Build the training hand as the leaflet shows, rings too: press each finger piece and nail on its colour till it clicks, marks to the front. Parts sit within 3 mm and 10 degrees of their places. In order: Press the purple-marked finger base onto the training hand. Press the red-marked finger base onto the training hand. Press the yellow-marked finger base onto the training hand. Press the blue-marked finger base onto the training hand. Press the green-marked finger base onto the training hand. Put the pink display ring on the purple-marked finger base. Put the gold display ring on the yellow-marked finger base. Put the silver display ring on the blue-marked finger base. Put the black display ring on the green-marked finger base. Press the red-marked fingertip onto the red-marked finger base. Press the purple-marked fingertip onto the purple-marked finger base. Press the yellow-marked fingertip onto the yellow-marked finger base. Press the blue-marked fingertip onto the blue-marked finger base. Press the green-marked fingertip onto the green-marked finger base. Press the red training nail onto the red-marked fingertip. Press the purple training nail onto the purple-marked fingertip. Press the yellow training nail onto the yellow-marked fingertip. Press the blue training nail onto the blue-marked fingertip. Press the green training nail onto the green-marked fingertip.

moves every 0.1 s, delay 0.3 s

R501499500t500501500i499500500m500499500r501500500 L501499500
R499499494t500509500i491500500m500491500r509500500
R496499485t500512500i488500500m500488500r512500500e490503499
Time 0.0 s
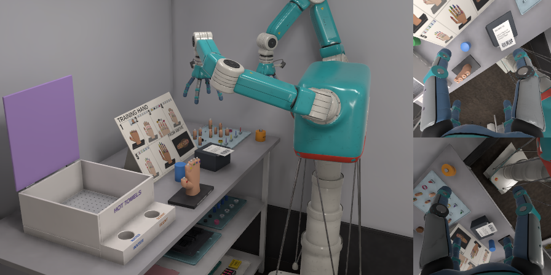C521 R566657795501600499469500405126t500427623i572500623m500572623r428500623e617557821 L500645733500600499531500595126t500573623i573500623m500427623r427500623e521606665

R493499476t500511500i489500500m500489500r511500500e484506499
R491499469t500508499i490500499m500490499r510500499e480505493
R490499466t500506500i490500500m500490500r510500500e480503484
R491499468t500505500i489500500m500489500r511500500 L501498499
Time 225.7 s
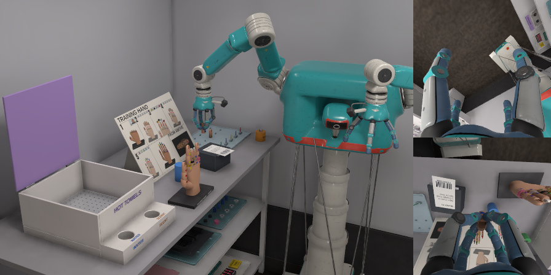C521 R500674729500600502406501465010t500489622i510500623m500512623r487500623e551576701 L627645615501600500406500535126t500573623i573500623m500427623r427500623e696607633

R484482459m499477485e505520484
R487496468m499477485
R492513483m499477485e494517489
R497521494m499477485
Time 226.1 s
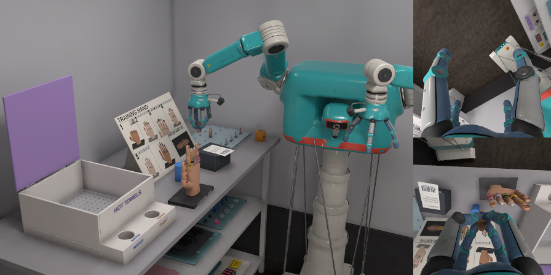C521 R495665708500600501406500465010t500489622i510500623m500512623r487500623e561582694 L627645615501600500406500535126t500573623i573500623m500427623r427500623e696607633

R499517499m499477485
R500510501m499477485
Rm498477485
Rm498477485
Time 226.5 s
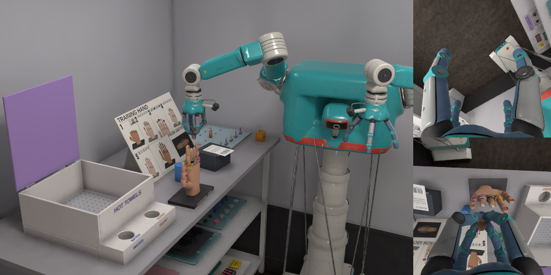C521 R491669698500600501406501465010t500489622i511500623m500512623r487500623e559589689 L627645615501600500406500535126t500573623i573500623m500427623r427500623e696606633

Rm498477485
Rm498477485
Rm498477485
Rm498477485
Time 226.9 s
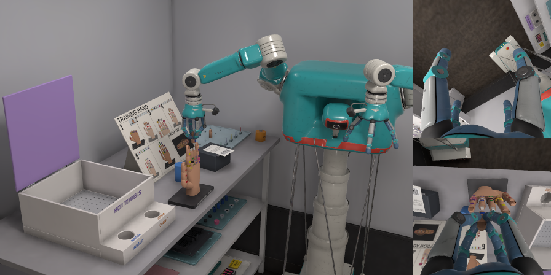C521 R491672698500600501406500465010t500489622i511500623m500512623r487500623e559591688 L627645615501600500406500535126t500573623i573500623m500427623r427500623e696607633

Rm498477485
Rm498477485
R501500501500499500500m498477485
R501502501500497501500m498477485
R501503501501495501500m498477485
R501503500501495501500m498477485
R501503500500495501500m498477485
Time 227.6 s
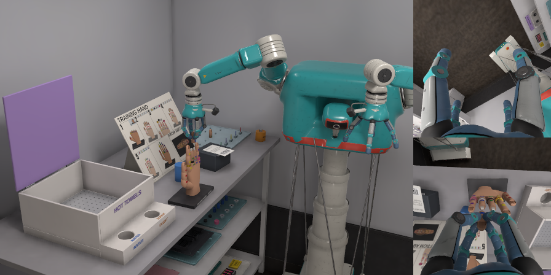C521 R491672698500600501406500465010t500489622i511500623m500512623r487500623e559591688 L627645615501600500406500535126t500573623i573500623m500427623r427500623e696607633

R501503501500495501500t499514492m498477485e499496503
R501503501500496501500m498477485
R500503501m498477485
R500503501m498477485e500507496
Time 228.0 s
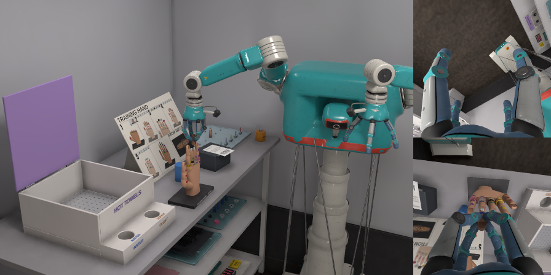C521 R492674698498600502409499458010t500489622i511500623m500512623r487500623e559591688 L627645615501600501406500535126t500573623i573500623m500427623r427500623e696607633

R500504500m498477485e500506496
R501504501m498477485
R500504501m498477485
R500504501m498477485
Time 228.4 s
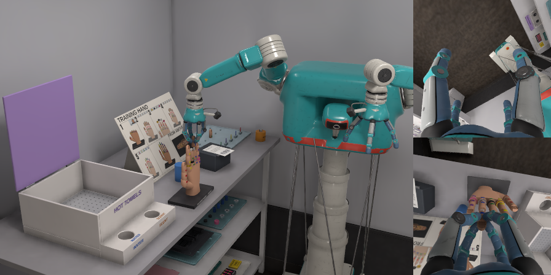C521 R492676698497600502411498455010t500488622i511500623m500512623r487500623e559592688 L627645615501600500406500535126t500573623i573500623m500427623r427500623e696607633

R500504501m498477485e500508496
R501504501m498477485e501509495
R501503501m498477485r524500485
R500505501i478500486m498477485r523500485
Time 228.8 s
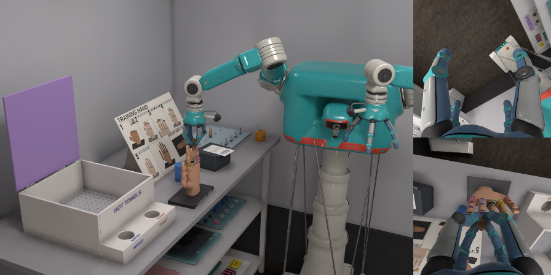C521 R492678698497600502411498455010t500488622i511500623m500512623r487500623e558593687 L627645615501600500406500535126t500573623i573500623m500427623r427500623e696607633

R500506501m498477485
R500507501t499515491m498477485
R500509501t499515491m498477485e499510496
R500509501m498477485e500511495
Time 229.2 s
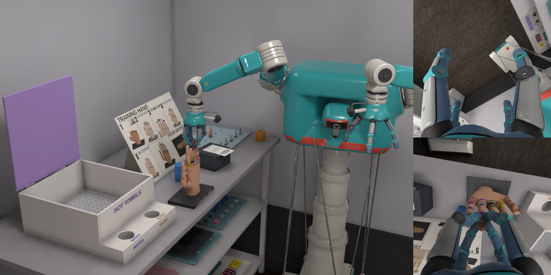C521 R492679698497600501411498455010t500488622i511500623m500512623r487500622e558595686 L627645615500600500406500535126t500573623i573500623m500427623r427500623e696606633

R500510501i477500485r522500487
R499500501 L498499500
hold
hold
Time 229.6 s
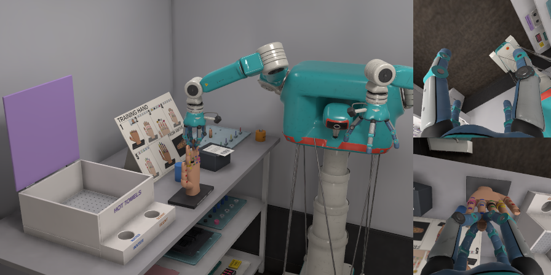C521 R492680698496600501411497454010t500488622i511500623m500512622r487500622e559597685 L628645615500600500406500535126t500573623i573500623m500427623r427500623e696607633

hold
hold
hold
R500497502e499494503
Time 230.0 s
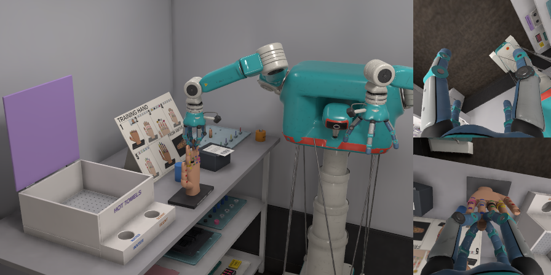C521 R492679698497600502411498455010t500488622i511500623m500512623r487500622e559597685 L627645615501600501406500535126t500573623i573500623m500427623r427500623e696607633

R500494502e499490505
Re500492504
hold
hold
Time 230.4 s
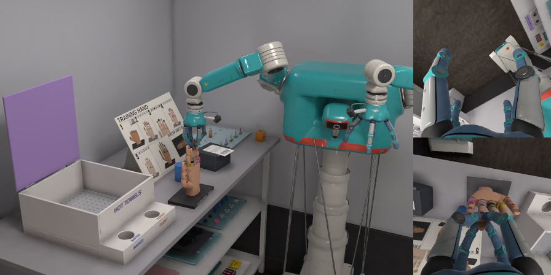C521 R492679698498600502411499455010t500488622i511500623m500512623r487500622e559596686 L627645615501600501406500535126t500573623i573500623m500427623r427500623e696607633

R500495501
R501498501
hold
hold
Ri477500484r523500485
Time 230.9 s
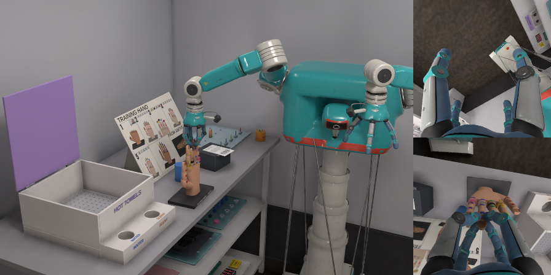C521 R492679698498600502411499455010t500488622i511500623m500512623r487500623e558594687 L627645615501600501406500535126t500573623i573500623m500427623r427500623e696607633

R501498501
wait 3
Ri478500485m500478485r522500486
Rt500507496i489500494m500489494r511500494
Rt500499500i500500501m500500501r500500501
Rt500498500i501500500m500501500r498500500
R500499501t500497500i502500500m500502500r497500500
Ri502500499m500502499
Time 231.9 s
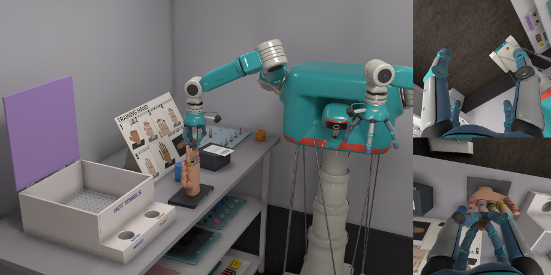C521 R492679698497600502411498455011t500488622i511500623m500513623r487500623e559594686 L627645615501600501406500535126t500573623i573500623m500427623r427500623e696607633

Ri502500499
hold
Ri503500500m500501500
R501492501t500499500m500501500e500494503
R500483501m500501500e502488506
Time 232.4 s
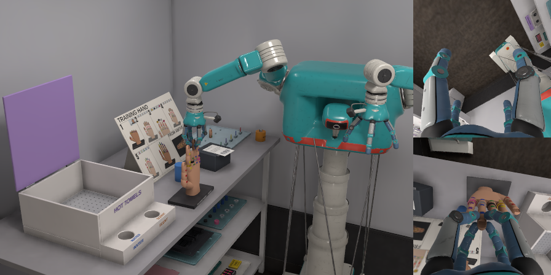C521 R492679698497600502411498455017t500485623i514500623m500515623r484500623e559594686 L627645615501600500406500535126t500573623i573500623m500427623r427500623e696607633

R500473502t500498500m500501500e504481510
R500466503r499500500e506480512
R502468514e506484510
R504476531500501500500
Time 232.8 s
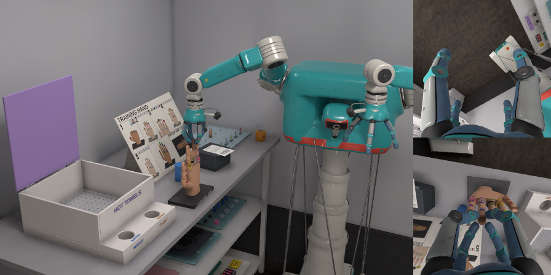C521 R492675698497600502411498455019t500484623i517500623m500516623r483500623e559592688 L627645615501600500406500535126t500573623i573500623m500427623r427500623e696607633

R506488545
R506501552500501500500
R506509555e482487514
R506511555500501500500e476486517
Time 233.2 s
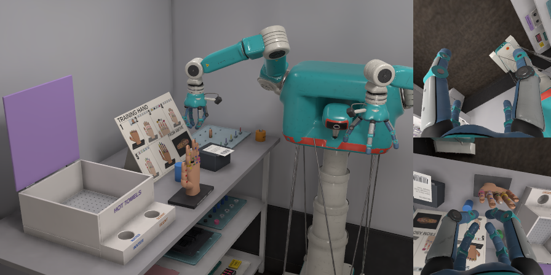C521 R493663707497600501411498455021t500483623i517500623m500517623r483500623e561584692 L627645615501600501406500535126t500573623i573500623m500427623r427500623e696607633

R506510555e473487519
R507510555501501500500e470488522
R507510555501502499500e468489526
R506510554e465490531
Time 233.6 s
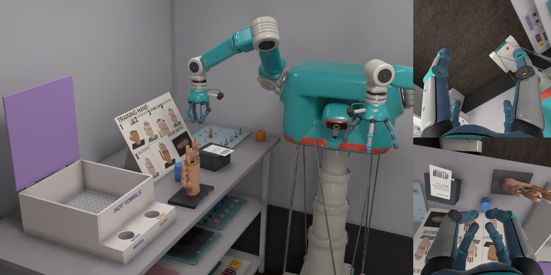C521 R495667731498600501410498456021t500483623i517500623m500517623r483500623e554578699 L627645615501600501406500535126t500573623i573500623m500427623r427500623e696607633

R506510555500501500500
R506509555
R507510555500502500500
R507510555e468498547
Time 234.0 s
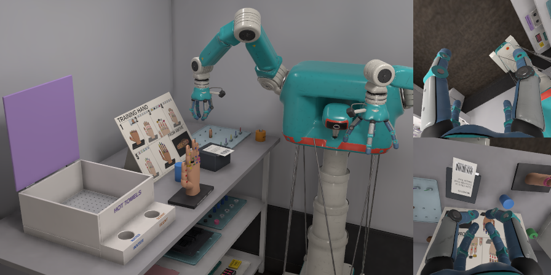C521 R498671752499600501409499458021t500483623i517500623m500517623r483500623e539572711 L627645615501600501406500535126t500573623i573500623m500427623r427500623e696607633

R506510555500501500500e472501549
R506510555500501500500e474505548
R507510555501502500500e476509547
R507510555e479512546
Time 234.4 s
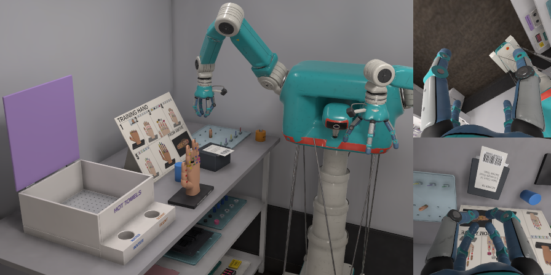C521 R501676775499600501408499460021t500483623i517500623m500517623r483500623e524570730 L627645615501600501406500535126t500573623i573500623m500427623r427500623e696607633

R506511555500501500500
R506511555500501500500
R507510555500501500500
R507510554500501500500
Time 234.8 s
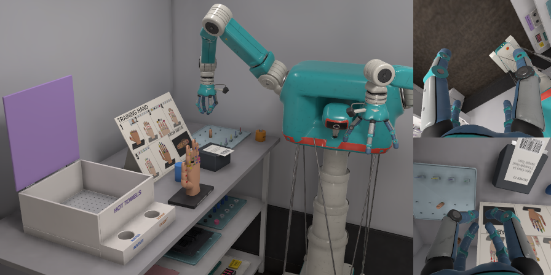C521 R504681802499600500408499462021t500483623i517500623m500517623r483500623e513574750 L627645615501600501406500535126t500573623i573500623m500427623r427500623e696607633

R506514552500501500500
R506520550501501500500
R505529544501502500500
R504536534
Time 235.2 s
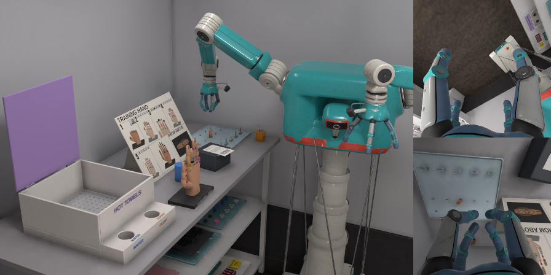C521 R507686826500600500407500463021t500483623i517500623m500517623r483500623e505584769 L627645615501600501406500535126t500573623i573500623m500427623r427500623e696607633

R503538523
R501534513
R500526505
R500518501
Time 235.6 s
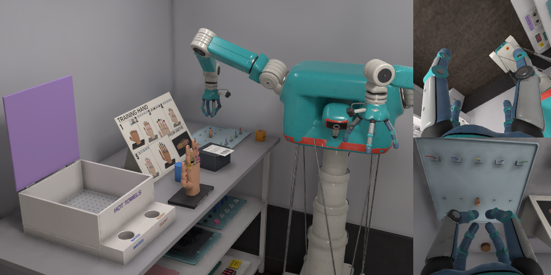C521 R509700843500600500406500465021t500483623i517500623m500517623r483500623e501602784 L627645615501600501406500535126t500573623i573500623m500427623r427500623e696607633

R501510500
hold
R500500501
hold
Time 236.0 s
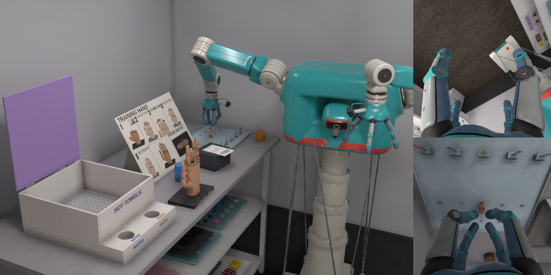C521 R509711846500600500406500465021t500483623i517500623m500517623r483500623e500611789 L627645615501600500406500535126t500573623i573500623m500427623r427500623e696607633

hold
R500500500t500498500i502500500m500502500r499500500
R500506501499496500500t500497500i504500500m500504500r497500500
R500514501499493500500
R500519501500494500500m500502500
